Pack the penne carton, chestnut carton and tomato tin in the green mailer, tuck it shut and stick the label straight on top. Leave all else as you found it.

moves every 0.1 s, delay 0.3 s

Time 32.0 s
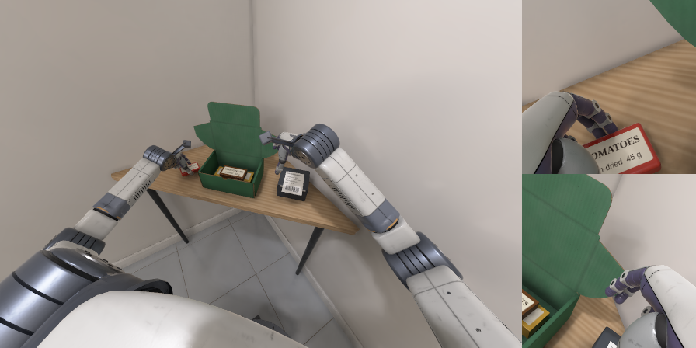C545 R518596358475594523503477597084t515497624i523596625m507596625r490540566l478539559e586599278 L420640394527594521550504414050t515487624i523422625m506422625r490460559l479460553e394607283 E522545

L543462490500528500500
L552473489500526500500
L559484490500522499500t500480497r499499499l500499499
L562493491499518499500
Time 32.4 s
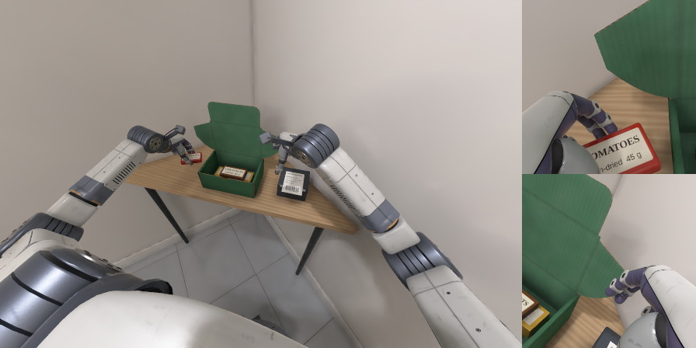C545 R518596358475594523503477597084t515497624i523596625m507596625r490540566l478539559e586599278 L430621391532594510518505402050t515487624i523422625m506422625r490459557l478459552e387595286 E522545

L561500493499514499500
L558502494500511499500
L549504495500508500500
L535503497500506500500
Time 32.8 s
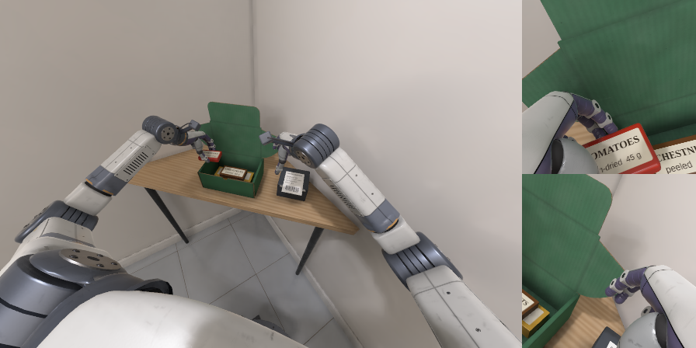C545 R518596358475594523503477597084t515497624i523596625m507596625r490540566l478539559e586599278 L454615387534594500488504401050t515487624i523423625m506422625r490458556l478458551e391594294 E522545

L520502498
L508501499
hold
hold
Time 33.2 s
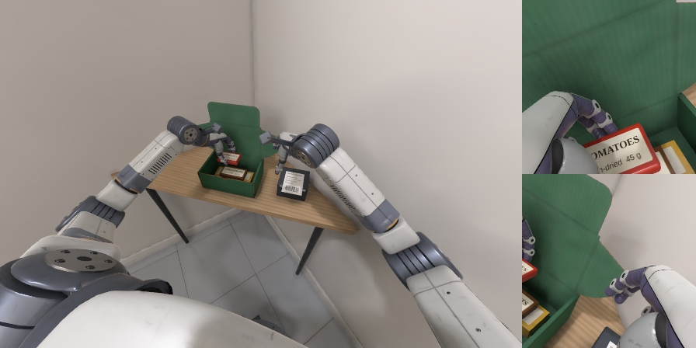C545 R518596358475594523503477597084t515497624i523596625m507596625r490540566l478539559e586599278 L471616385534594496478504403050t514487624i523423625m506422625r490458556l478458551e400599301 E522545

hold
L500507500
L499515500
L499526499501501499500
L499531499
